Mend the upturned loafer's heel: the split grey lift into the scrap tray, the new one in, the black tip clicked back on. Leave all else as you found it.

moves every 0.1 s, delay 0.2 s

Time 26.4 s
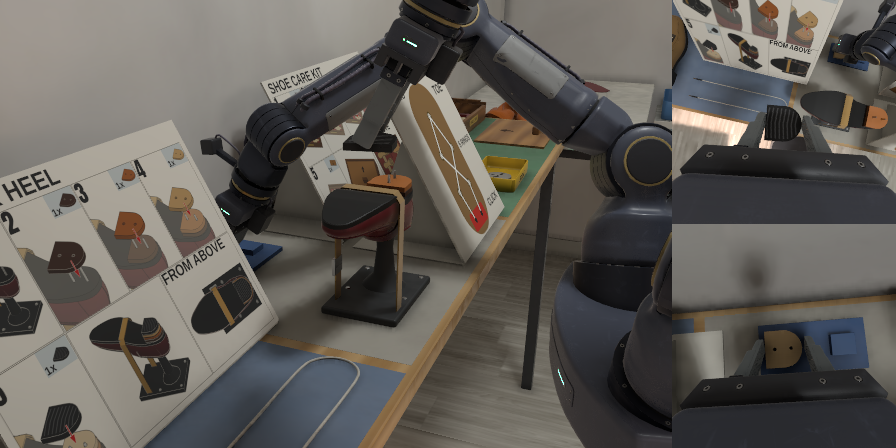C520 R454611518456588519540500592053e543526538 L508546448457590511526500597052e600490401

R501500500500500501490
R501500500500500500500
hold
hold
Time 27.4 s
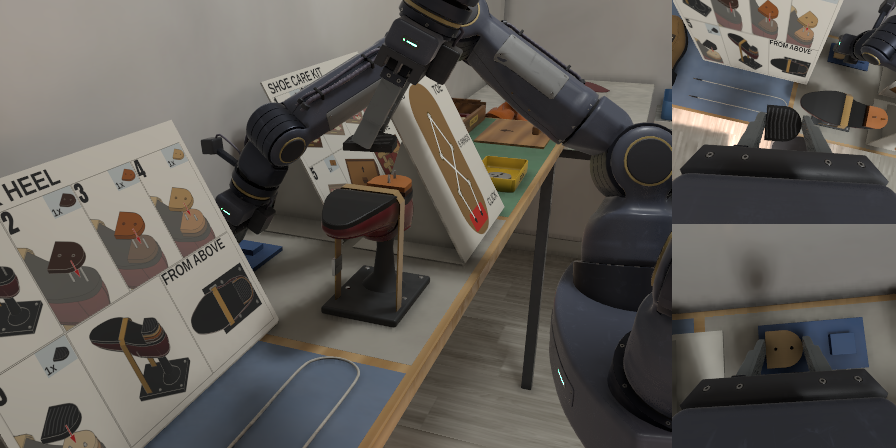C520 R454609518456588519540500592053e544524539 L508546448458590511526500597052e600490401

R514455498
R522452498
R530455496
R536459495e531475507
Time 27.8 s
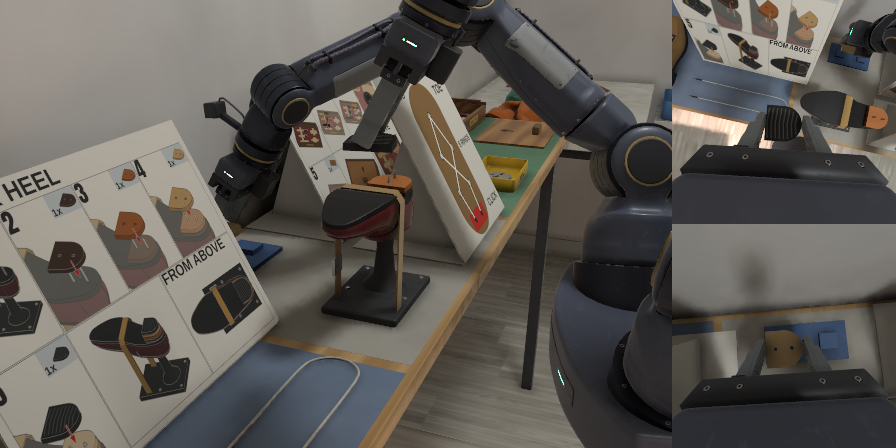C520 R458593518456588519540500592053e552515540 L508546448458590511526500597052e600490401

R540464495e534477508
R544467495e537477507
R547471494
R550473494
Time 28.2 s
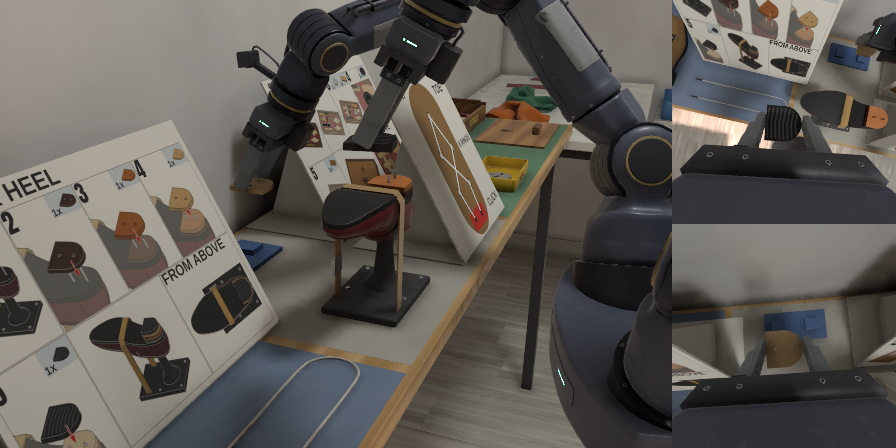C520 R473577516456588519540500592053e567505542 L508546448458590511526500597052e600490401

R551478494
R551481493
R552485494
R551488494
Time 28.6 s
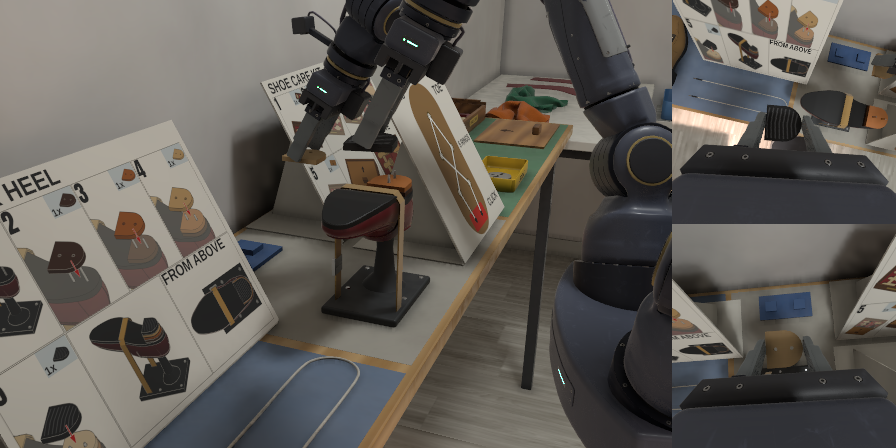C520 R493566513455587519540501592053e586497544 L508546448458590511526500597052e600490401

R544494494
R536498495
R525500497
R515500498
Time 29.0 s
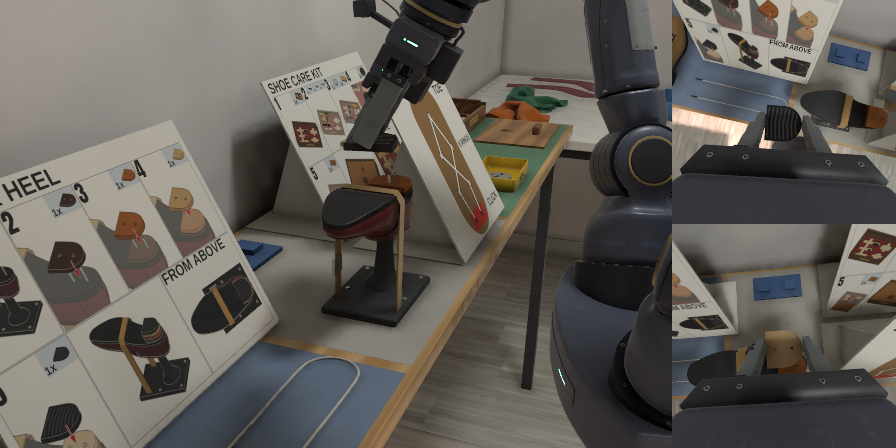C520 R512562511456588519540500592053e602493544 L509546448458590511526500597052e600490401

R508500499
R505500499
hold
hold
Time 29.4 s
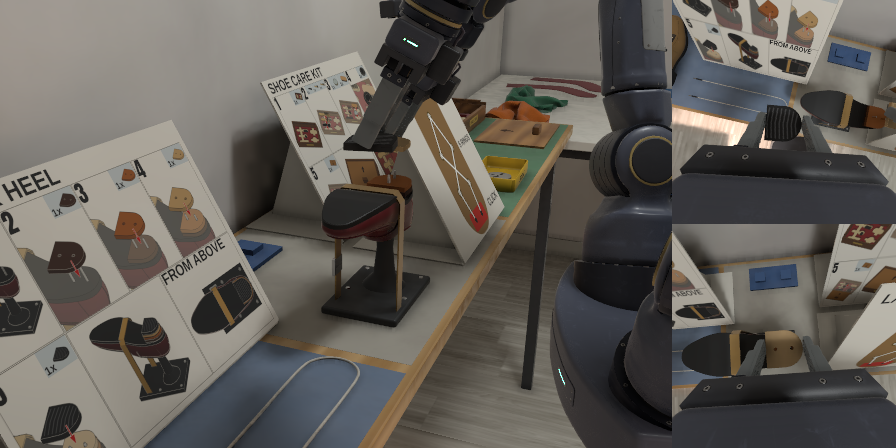C520 R518563510456588519540500592053e605493544 L508546448457590511526500597052e600490401

hold
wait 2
R501508499
R501516499500499499500
R500518499
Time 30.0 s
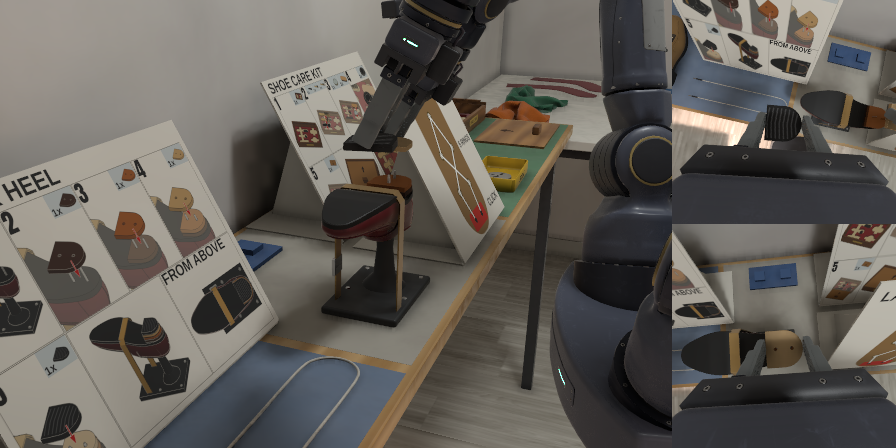C520 R518563510456588519540500592053e605493544 L508546448457590511526500597052e600490401

R501515499500499499500
R501511499500500499500
R501508500
R501508500
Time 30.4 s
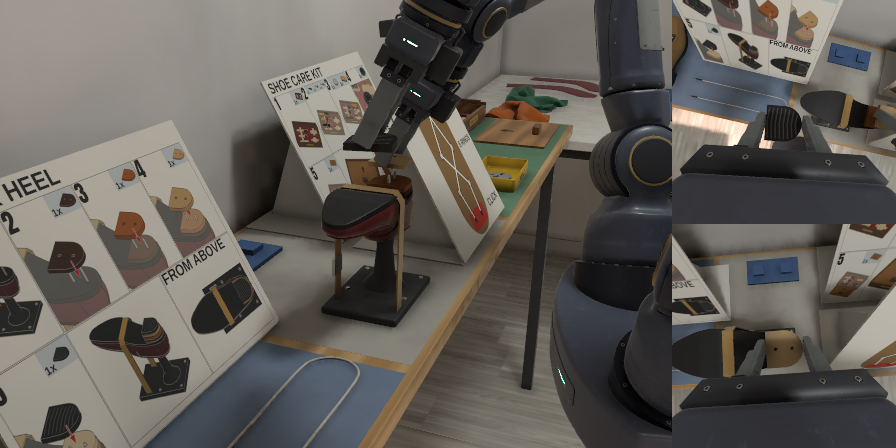C520 R518570510457588518539500592053e602493544 L508546448457590511526500597052e600490401

R501508500
R501507500
R501506500
R501504500
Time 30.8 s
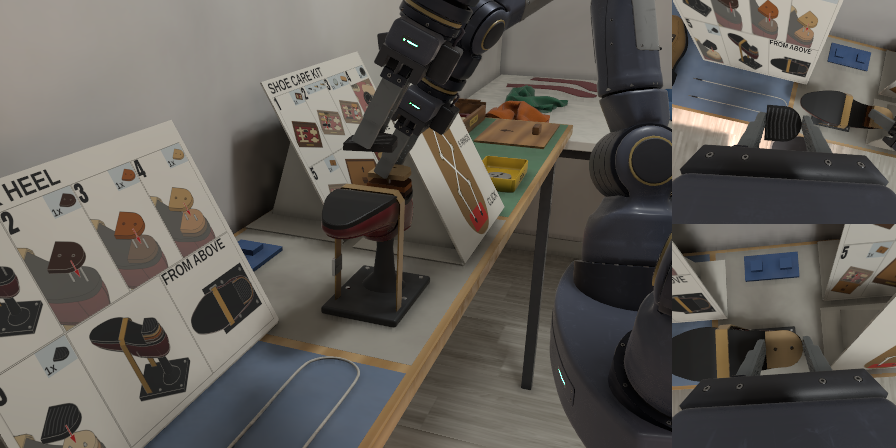C520 R518574510458589518539500592053e600494544 L508546448457590511526500597052e600490401

hold
hold
R501500500500500500513
hold
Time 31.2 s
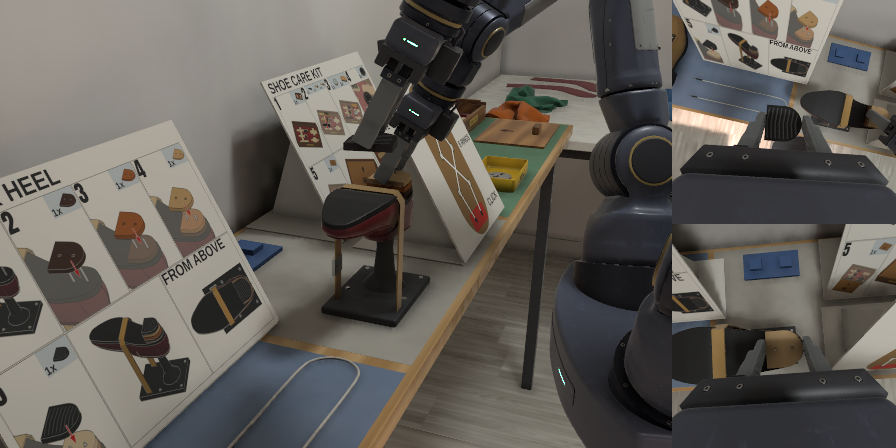C520 R518575510457589518539500592053e600494544 L508546448457590511526500597052e600490401

hold
hold
hold
hold
hold
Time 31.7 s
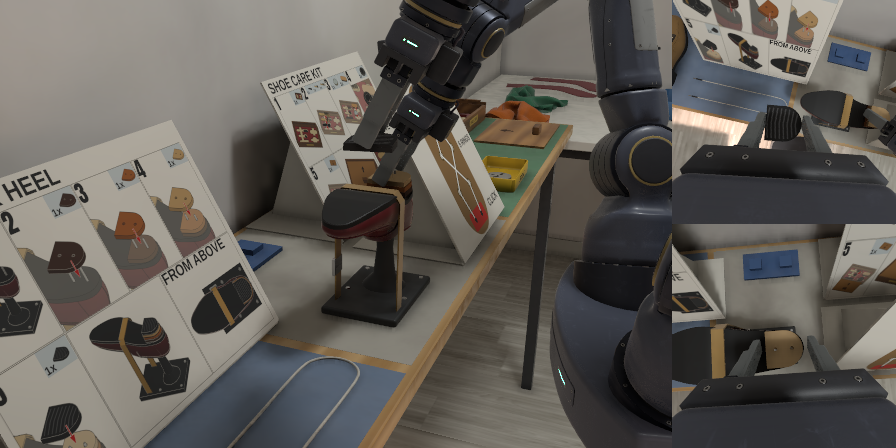C520 R518575510458589518539500592066e600494544 L508546448457590511526500597052e600490401

hold
R501498500
R501490500
R503480501 L502500501
R509474508 L504501510
R516473518 L505502523500501500500
R525476530 L507504538500503501500
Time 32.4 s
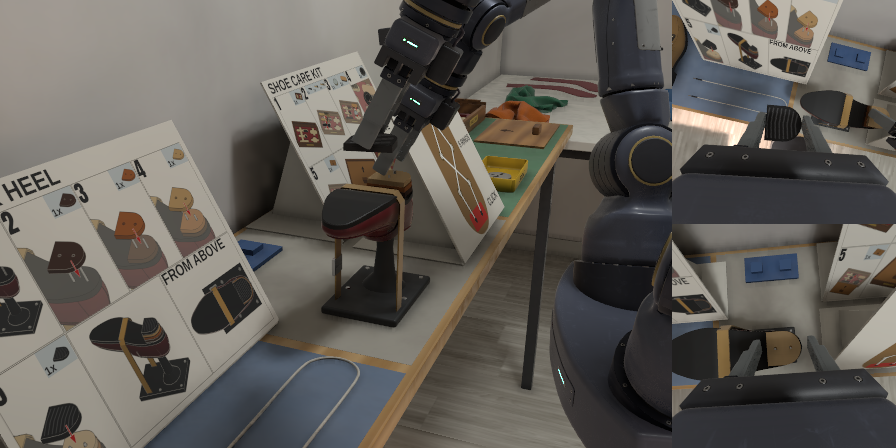C520 R519569511458589518539500592066e605493544 L509547449458590511526500597052e600490401

R530480536 L509506548501504501500
R532482539500501499500 L511508555501504501500
R532483538 L510509557501504501500
R532483538 L509509557501504500500
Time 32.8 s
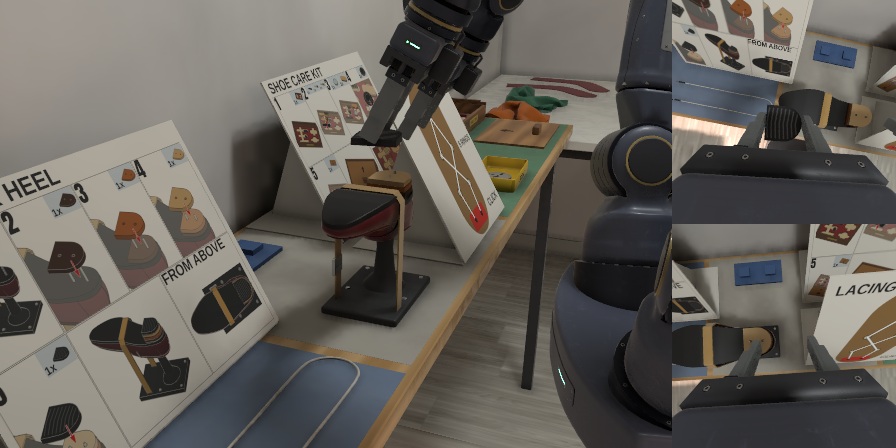C520 R530560525458589518540500592066e627494543 L512549467457590513530501595052e601488416

R532483537499500499500 L510510555501504500500e499505539
R531483538 L510511555501504501500e498507537
R531483537500501499500 L509512553501504501500
R531483536 L508513548501504501500
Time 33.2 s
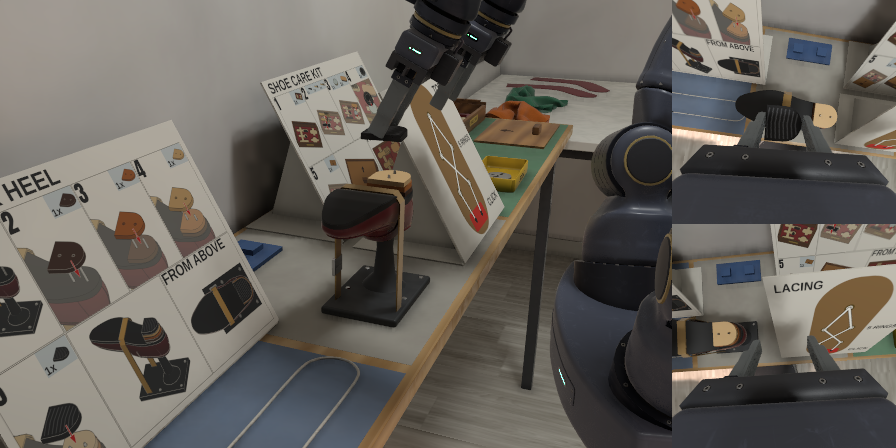C520 R543553541458589517540501592066e645500538 L516554491458589515535501594052e601490434

R527485532 L507511538501504501500
R521488525500501499500 L505508525
R514492516 L503504514
R507495508 L501502507
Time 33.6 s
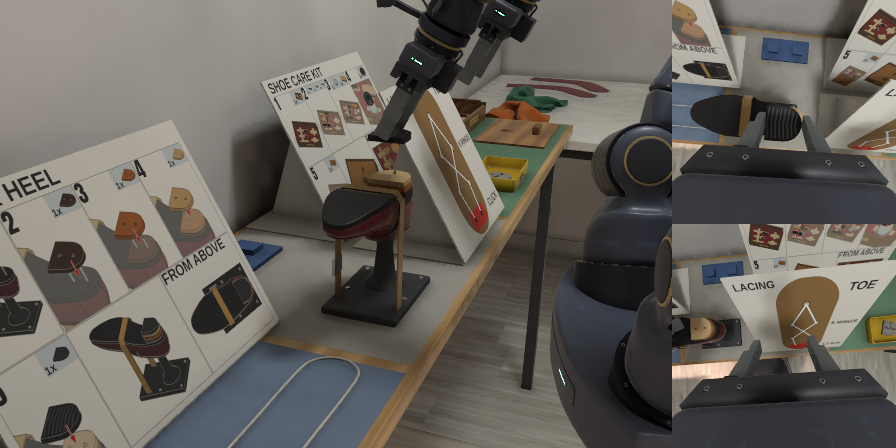C520 R555547555459590518541501591066e655505536 L518559508458589517539501592052e601494446

L501501503
hold
L500500499500501500500
L500499499
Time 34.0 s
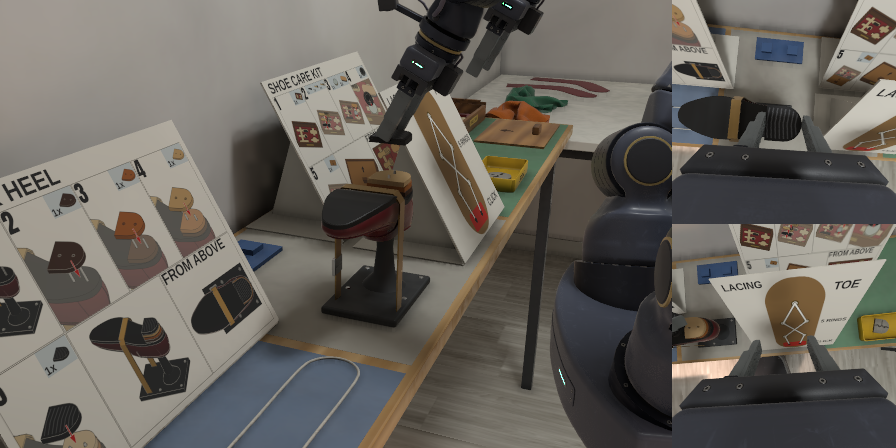C520 R556546557460590518541500591066e656505535 L519560510458589518539500592052e601495448

L500499499500500500500
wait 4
R500500498 L500500497
hold
R500499498
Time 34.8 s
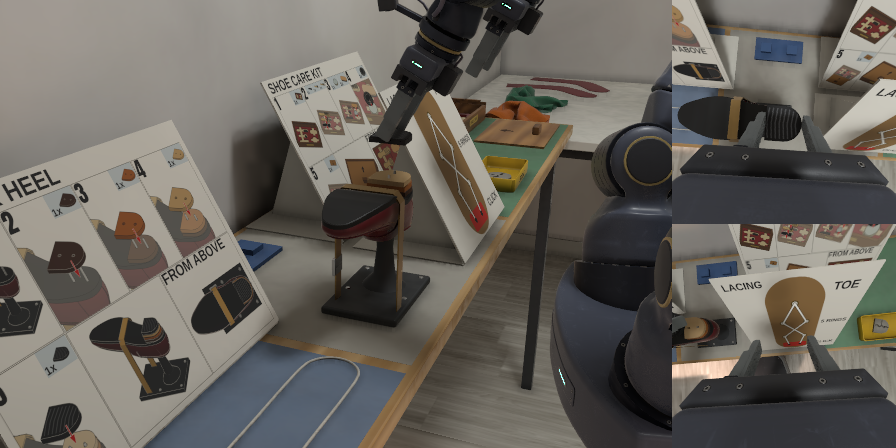C520 R556546557460590518541500591066e656505535 L519560510458589518540500592052e601495448

R500499498
hold
L500501499
L500508499
L500517499
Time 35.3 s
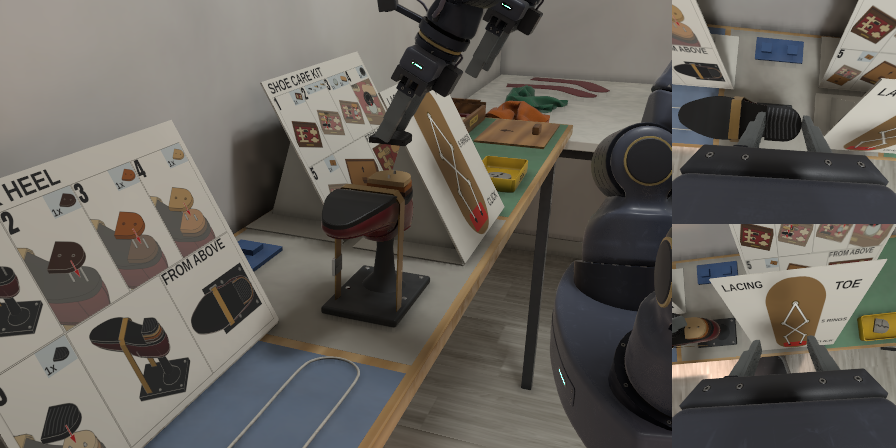C520 R556546557460590518541500591066e656505535 L519560509458589518540500592052e601495448

L500522499
L500522499e497501505
L501516499e496501503
L501510499
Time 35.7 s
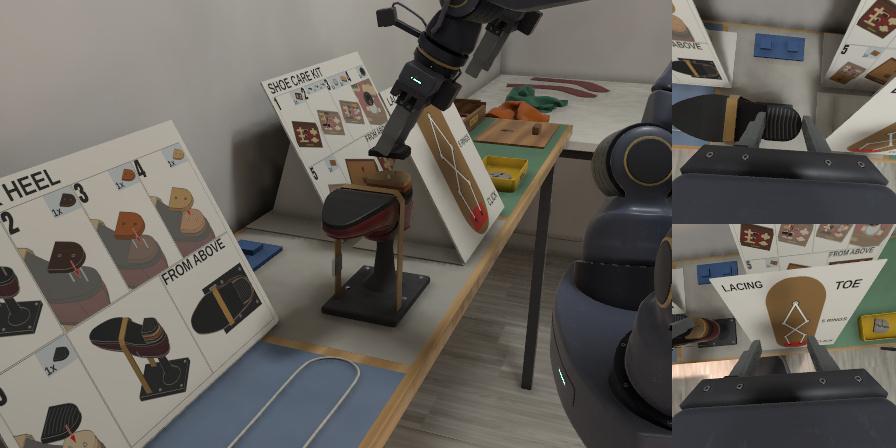C520 R556546557460590518541500591066e656505535 L518568510458589518540501592052e601496450

L501508499
L500507499
L500505498
hold
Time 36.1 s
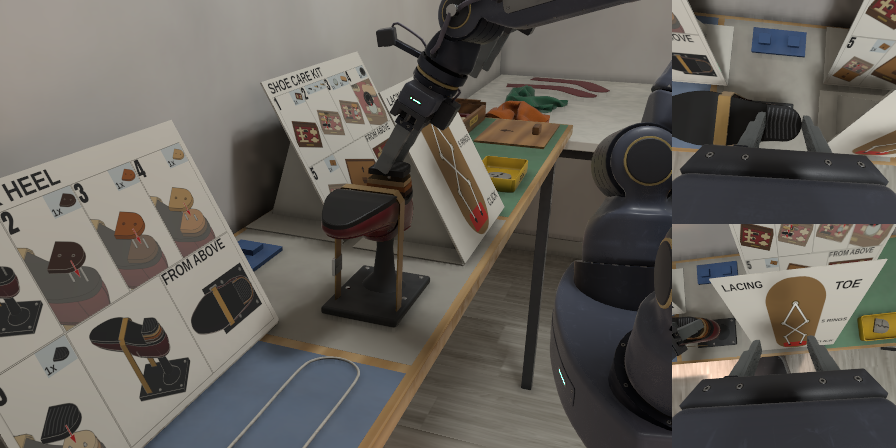C520 R556546557460590518541500591066e656505535 L519572510458589518540500592052e600496451

hold
L500504499500500499500
L500508499499500498500
L500511499
L500514499499500498500
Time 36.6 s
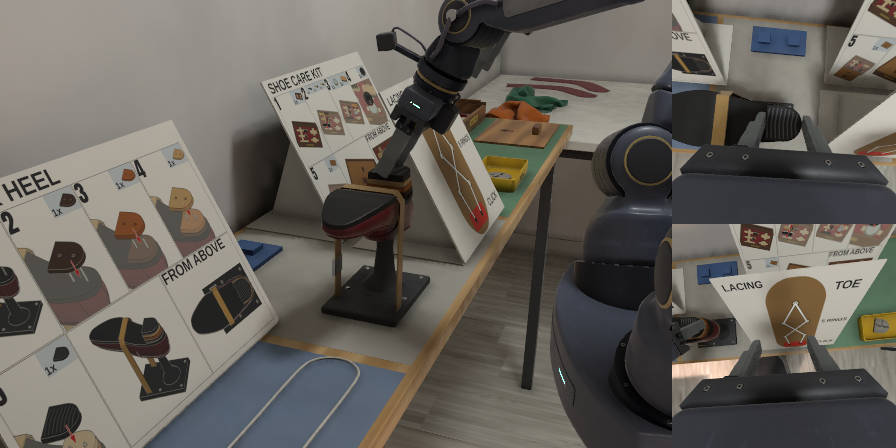C520 R556546557460590518541500591066e656505535 L518573510458589518540500592052e600496451

hold
hold
hold
L500509498
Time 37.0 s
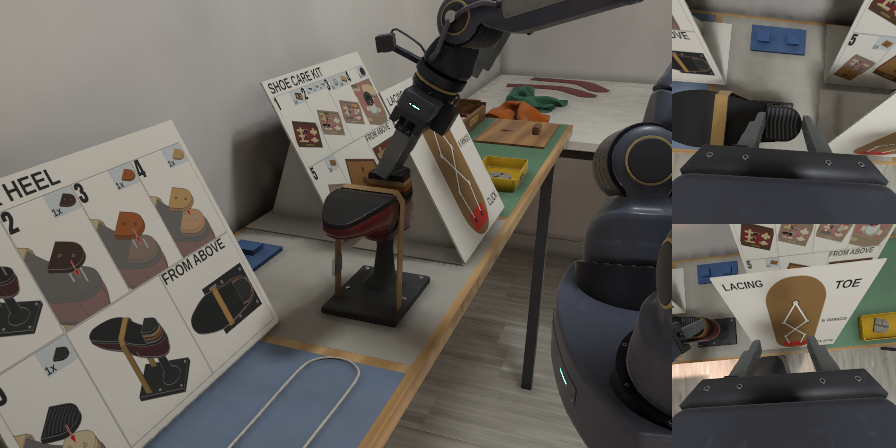C520 R556546557460590518541500591066e656505535 L519573510458589518540500592052e599496451

L500505498499500499500
L500501498500500499500
L500498499500500500500
L500497499
hold
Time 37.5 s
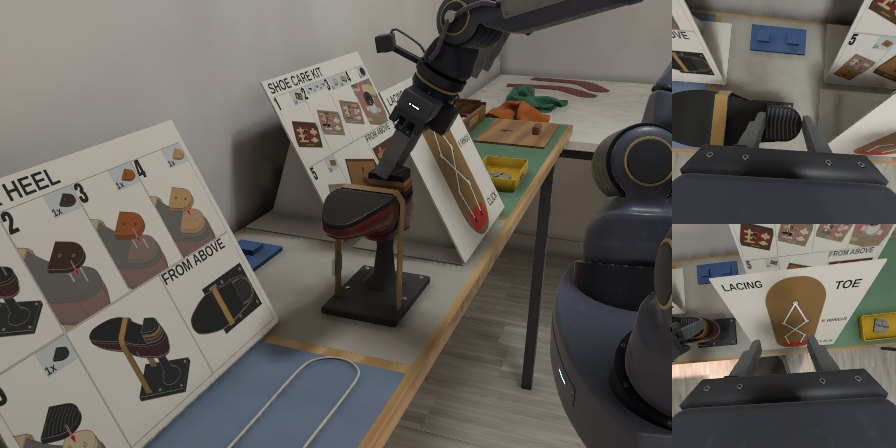C520 R556546557460590518541500591066e656505535 L519573510459589518540500592052e600496451

hold
L500497499500500500523
hold
hold
hold
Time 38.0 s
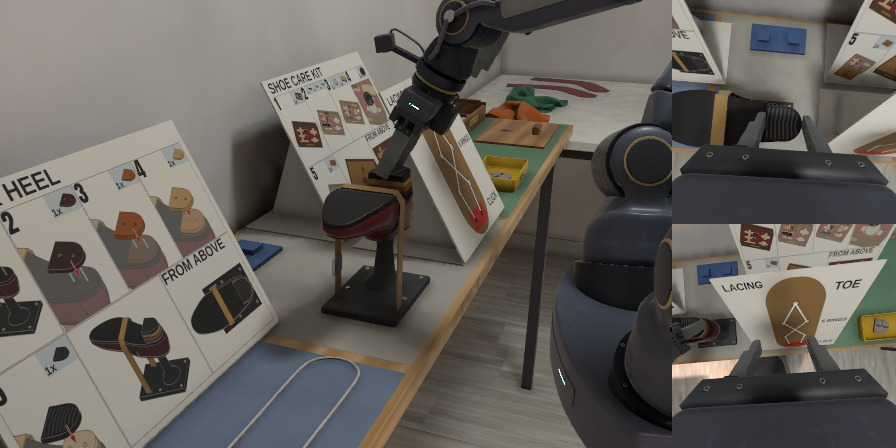C520 R556546557460590518541500591066e656505535 L519573510459590518540500592052e599496451

L501500498
hold
hold
hold
L501490498
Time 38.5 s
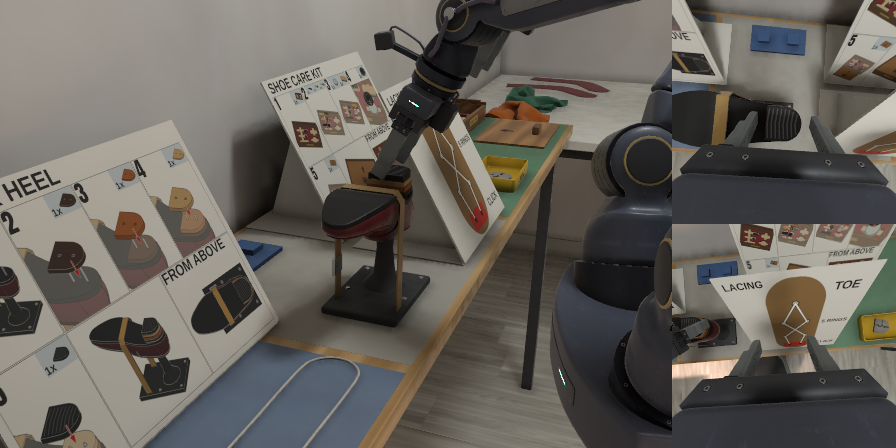C520 R556546557460590518541500591066e656505535 L518573510459589518540500592075e600496451

L503479498500500501525
L511470494
L520469490
L529469486e518492471
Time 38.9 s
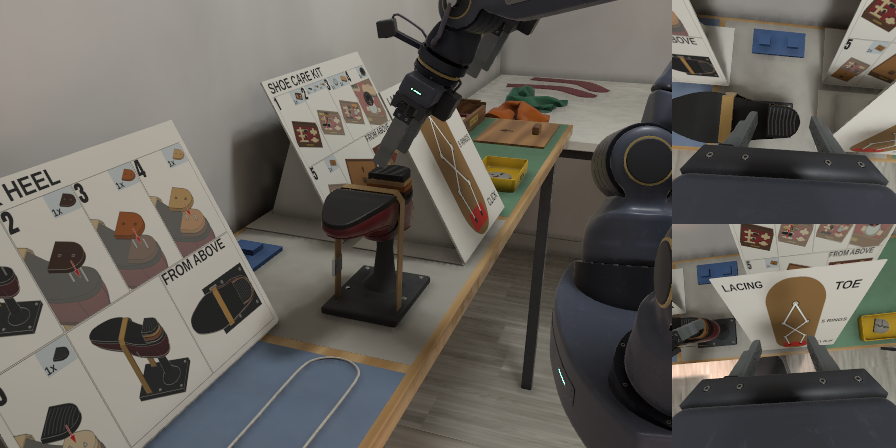C520 R556546557460590518541500591066e656505535 L520566509458589518540500592079e602495448

L532473485e519493469
L527480487e515495475
L519487491
L510493495
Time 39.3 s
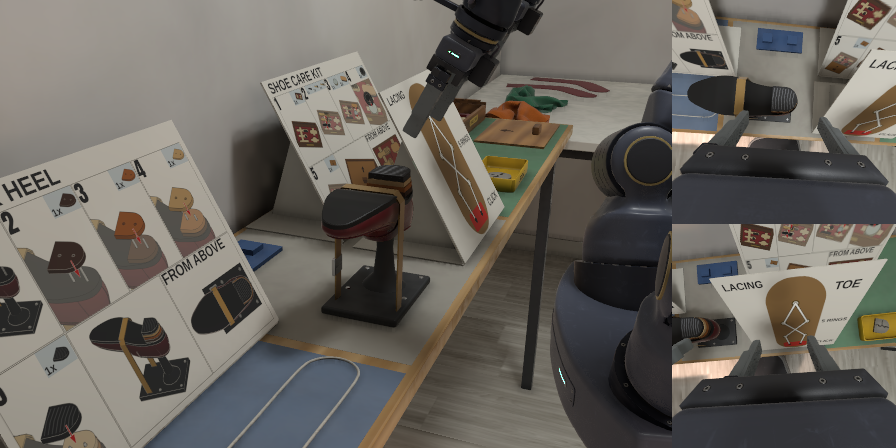C520 R556546557460590518541500591066e656505535 L532554504458589518540500591100e609492436

hold
hold
hold
hold
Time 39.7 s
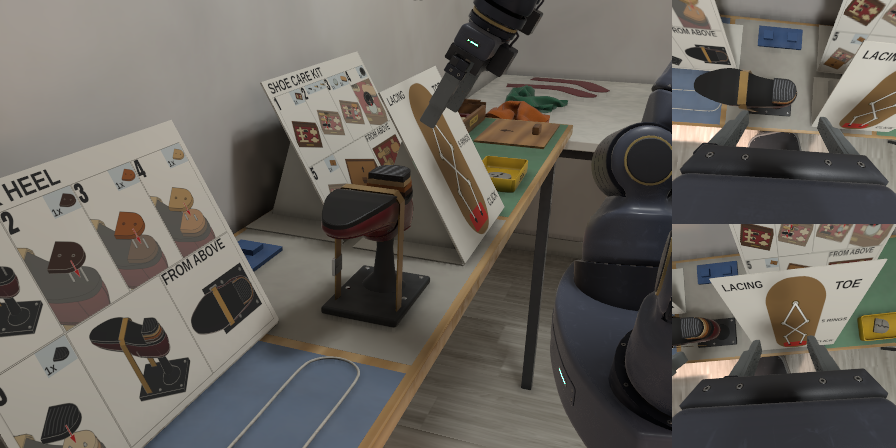C520 R556546557460590518541500591066e656505535 L535553503458589518540500592100e611492434

hold
hold
hold
hold
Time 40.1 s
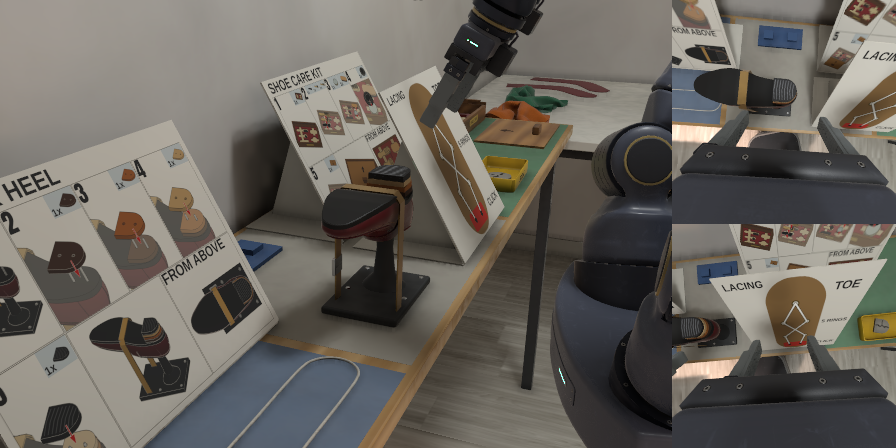C520 R556546557460590518541500591066e656505535 L535553503458589518540501592100e611492434

hold
hold
hold
hold
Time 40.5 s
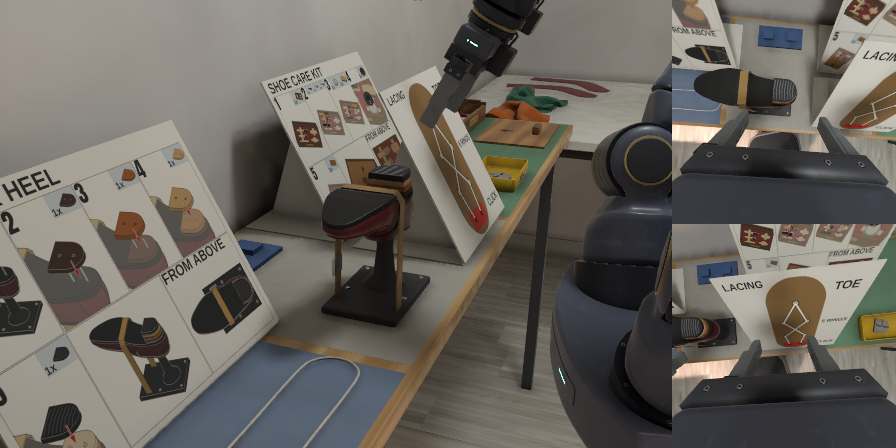C520 R556546557460590518541500591066e656505535 L535553503458589518540501592100e611492434

done
